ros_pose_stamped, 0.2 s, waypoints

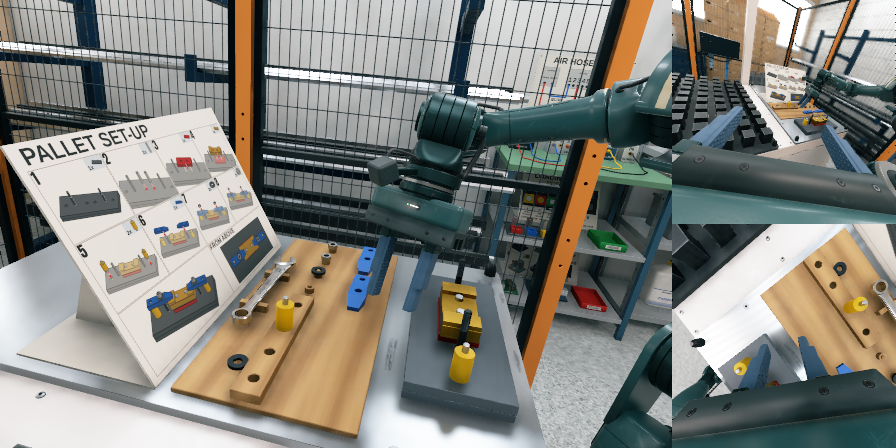R 465 -275 118, 31 13 -94, 42 -91 2, 40. L 439 278 287, 31 -95 -7, -95 -31 3, 110. Base. Camera 751 78 376, -46 -81 -37, -88 46 8
right_pose: {position: {x: 0.4646, y: -0.2746, z: 0.1176}, orientation: {x: -0.962, y: -0.215, z: -0.166, w: 0.028}}
right_gripper: {position: 0.0398}
left_pose: {position: {x: 0.4386, y: 0.2781, z: 0.2867}, orientation: {x: 0.598, y: -0.421, z: 0.547, w: 0.408}}
left_gripper: {position: 0.1100}
base: {forward: 0.0000, left: 0.0000, turn_left: 0.000}

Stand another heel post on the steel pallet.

right_pose: {position: {x: 0.5036, y: -0.3189, z: 0.1186}, orientation: {x: -0.961, y: -0.215, z: -0.170, w: 0.030}}
